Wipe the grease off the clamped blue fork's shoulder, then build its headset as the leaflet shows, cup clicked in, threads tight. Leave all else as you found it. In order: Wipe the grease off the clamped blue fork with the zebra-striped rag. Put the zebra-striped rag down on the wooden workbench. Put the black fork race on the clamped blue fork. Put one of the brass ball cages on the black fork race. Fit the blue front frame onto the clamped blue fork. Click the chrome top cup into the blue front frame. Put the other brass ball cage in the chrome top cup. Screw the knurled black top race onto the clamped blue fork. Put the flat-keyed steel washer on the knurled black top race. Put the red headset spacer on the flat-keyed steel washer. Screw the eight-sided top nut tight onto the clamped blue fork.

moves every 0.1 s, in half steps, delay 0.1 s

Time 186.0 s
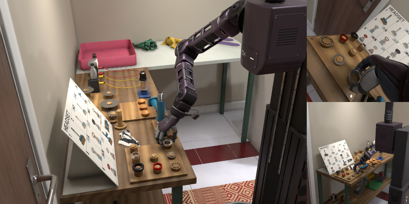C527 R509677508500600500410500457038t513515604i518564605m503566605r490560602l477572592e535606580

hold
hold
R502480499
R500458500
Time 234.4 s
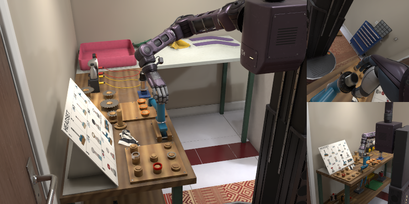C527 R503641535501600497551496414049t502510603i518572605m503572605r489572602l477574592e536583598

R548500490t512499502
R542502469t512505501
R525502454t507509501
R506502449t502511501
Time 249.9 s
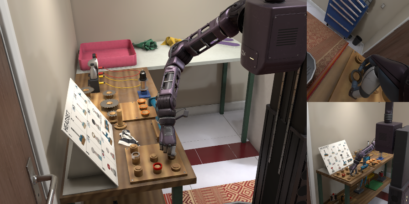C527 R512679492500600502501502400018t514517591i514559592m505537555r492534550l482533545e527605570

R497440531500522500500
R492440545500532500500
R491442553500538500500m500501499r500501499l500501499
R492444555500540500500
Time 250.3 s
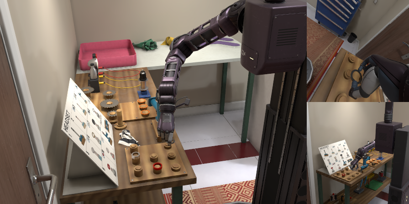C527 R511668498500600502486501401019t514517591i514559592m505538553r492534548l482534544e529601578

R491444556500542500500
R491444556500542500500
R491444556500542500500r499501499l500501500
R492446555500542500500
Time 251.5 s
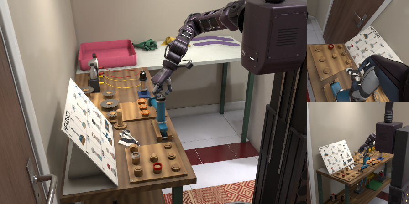C527 R505635532500600500417500444019t514517591i514559592m505538553r491535547l482535543e548583606

R490488549501538502500
R495510535501526502500
R496522521500516500500
R499520508
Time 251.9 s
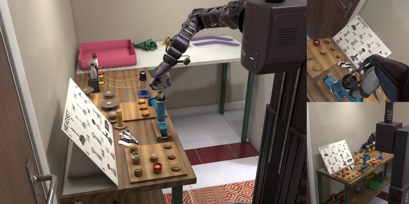C527 R503633540500600500407500463019t514517591i514559592m505538553r491535547l482535543e552578610

R500510503
hold
hold
hold
R500504497
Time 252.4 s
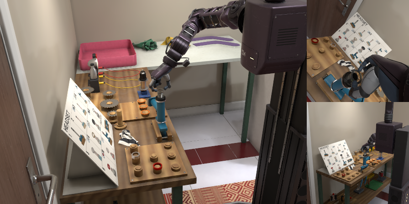C527 R503635541500600500407500464019t514517591i514559592m505538553r491535547l482535543e553578610

R500506497
R500510497
R500510497
R500508497
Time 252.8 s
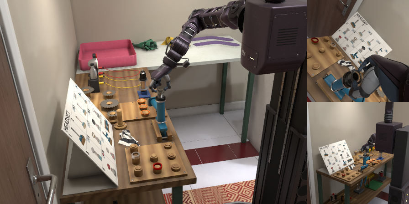C527 R503636541500600500407500464019t514517591i514559592m505538553r491535547l482535543e552579610

R502506496
R503506498
R502506499
R502506499
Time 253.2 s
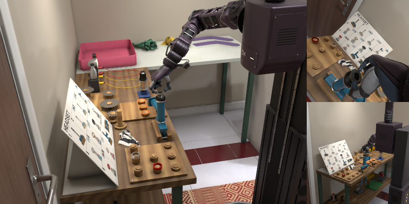C527 R503637541500600500407500464019t514517591i514559592m505538553r491535547l482535543e552579610

R500508497
R500508497
R502510499
R502512499
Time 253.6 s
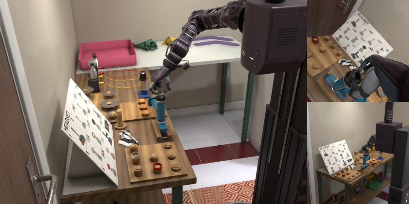C527 R503638541500600500407500464019t514517591i514560592m505538553r491535547l482535543e552580610

R502514499
R500512497
R500512497
hold
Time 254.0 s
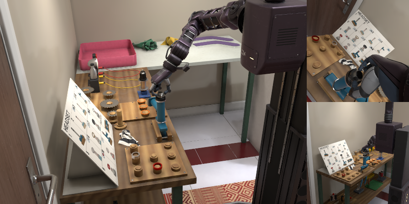C527 R503640541501600500407500464019t514517591i514560592m505538553r491535547l482535543e552581609

R502506499
hold
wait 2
Rt500502499i501496498
Rt500499500i500499500
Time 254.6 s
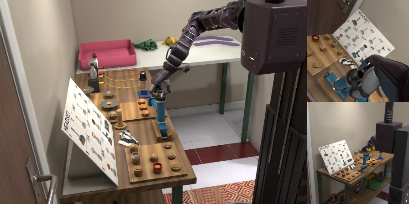C527 R503641541500600500407500464019t514517591i514560592m505538553r491535547l482535543e552581609

Rt500498500i500502500
Rt499495500i499505500
Rt498494500i499509499m500499502r500500501l500500501
Rt499496500i499506499m500499506r501498503l500498504
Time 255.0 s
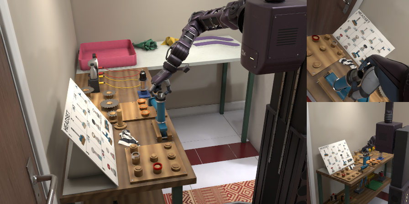C527 R503641541500600500407500464024t514514591i513563592m505538553r491535547l482535543e552581609

Rm500498506r500499505l500499503
Rm500499506r500499503l501498504
R500488497t500496502i500504502m500500504r500500502l501499503
R500466497m500500502r500500502
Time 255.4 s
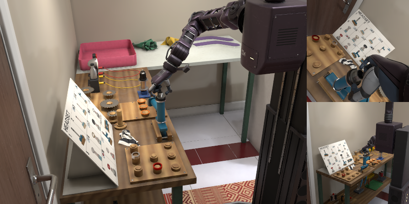C527 R503641541500600500407500464028t513511591i513568592m505536560r491534551l482533547e552581609

R500450497t500497501m500500502
R502448499r500500502l500500502
R502460499r500500502
R502480499
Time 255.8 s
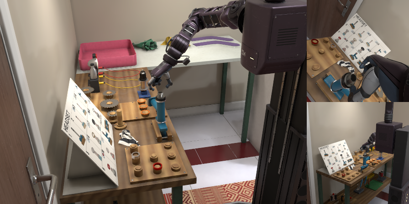C527 R503633541500600500407500464034t513507592i513571593m505536562r492534553l482533549e553578610

R500494497r500500501
Rr500500501
hold
hold
Rt500500501i500501501
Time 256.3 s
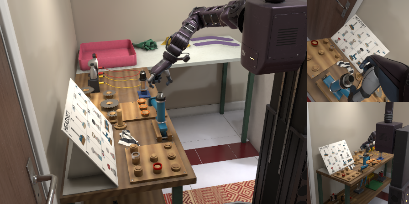C527 R503630541500600500407500464034t513507592i513571593m505536562r492534555l482533550e553576611

Rt500497505i499505506
Rt501491510i499511510
Rt501485510i500514509
Rt502486506i501510504
Rt499492501i501505500
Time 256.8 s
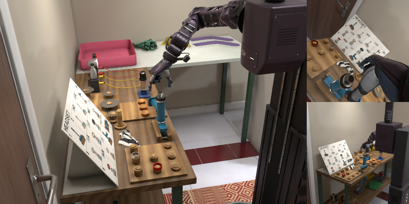C527 R503630541500600500407500464054t514495604i512587604m505536562r492534555l482533550e553576611

Rt499497500
hold
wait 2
R500508484494508502500t500512501i500488500e495504497
R500516472487514503500t500516501e490514490
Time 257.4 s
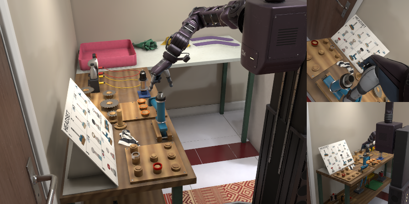C527 R503630541500600500406500465058t513490604i513585605m505536562r492534555l482533550e553576611

R501524453480520503500
R502528445475524504500t500505500i500501500
R501532438471528505500t500506500i500493500m500500499r500500499l500500499
R503532436471530505500t500504500i500495500m500501500r500499500l501500500
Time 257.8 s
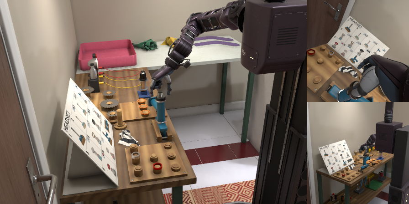C527 R503635532497599486403494478038t513505605i513575605m505536562r492534555l482533550e550582608

R503536433469530507500t500505500r500500499l500500499
R504538435469530507500t500501500m500500501r500500501l501500500
R504542435469530507500t499500500
R503546436471530505500e509578450
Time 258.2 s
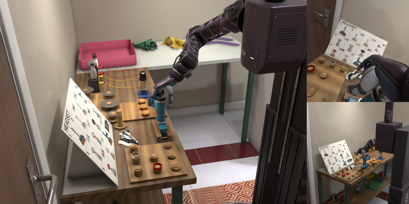C527 R504641519489594467401488500031t513510605i513569605m505537562r492534555l482533550e549596600

R503550436471528505500e515578445
R503552433471528505500e521578440
R504552435471530505500e530576435
R503554433469530507500e536572430
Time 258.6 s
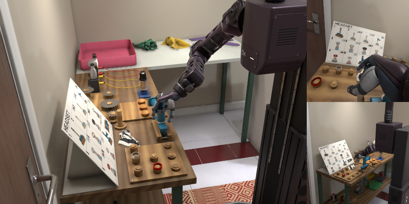C527 R504650507479586453403487521031t512509605i513569605m505537563r492534556l483533550e552612590

R503556433469530507500e539568428
R503556433471528505500e541562424
R506554434471530505500e542556418
R504554435472530507500e541548416
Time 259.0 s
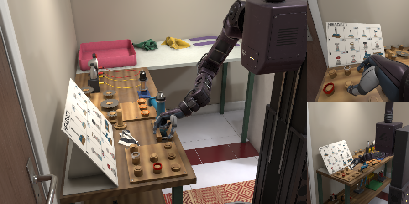C527 R504660494466574442410491542031t512509605i513569605m505537563r492534556l483533550e559625576

R504552435472528507500
R504550441474526506500
R504542451477522503500
R503530465484516502500
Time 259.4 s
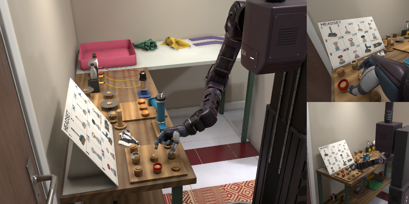C527 R504669482452561437419497559031t512509605i513569605m505537563r492534556l483533550e567634559

R501518479491508502500
hold
hold
hold
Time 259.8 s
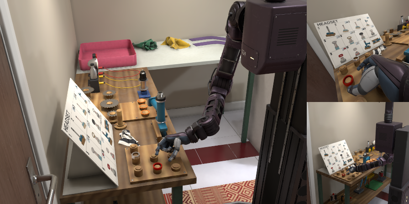C527 R504672478448557437423500563031t512509605i513569605m505537563r492534556l483533550e570636552

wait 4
R499502498
hold
hold
hold
R489514486
R477526475
R471532467
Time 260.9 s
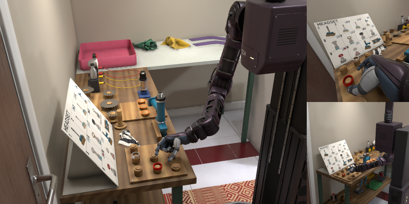C527 R504672478448557437422500563031t512509605i513569605m505537563r492534556l483533550e569636551

R475532469
R484520480
hold
R499502498
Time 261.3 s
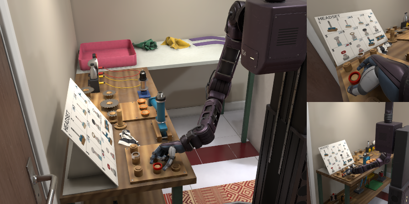C527 R499677473448557437422499563031t512509605i513569605m505537563r492534556l483533550e566636544

hold
hold
hold
Rt500504500i500495500
hold
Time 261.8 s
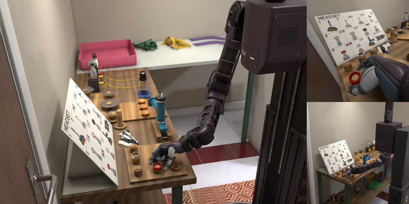C527 R499677472448557437422500563031t512509605i513569605m505537563r492534556l483533550e566636544

Rt500505500i500495500
Rt500504500i500495500
Rt500504500i500495500
Rt500504500i500495500
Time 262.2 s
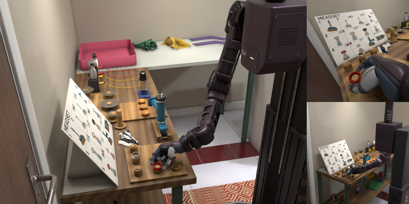C527 R499677472448557437422500563023t512514605i513563605m505537563r492534556l483533550e566636544

Rt500504500i500495500
Rt500502500i500497500
Rt500504499i500496499m500500499r500500499
Rt501509498i501492498m500500497r500500498l500500498
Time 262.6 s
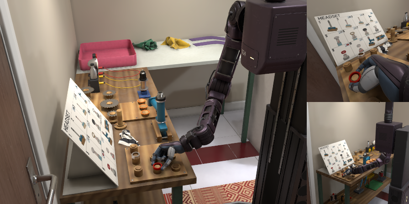C527 R499677472448557437422500563019t513516605i513560606m505536563r492534556l483533550e566636544

Rt501512497i501489497r500500497
Rm500500497l500500498
Rt500512498i501489498m500500497r500500498l500500498
Rr500500498
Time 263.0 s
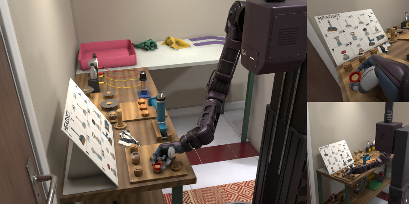C527 R499677472448557437422500563017t513518604i512559605m505537560r492533553l482533548e566636544

Rm500500497r500500498l501500498
Rr500500498
hold
R502500499i502488497m500500498r500500498l500500498
R502482499e493498508
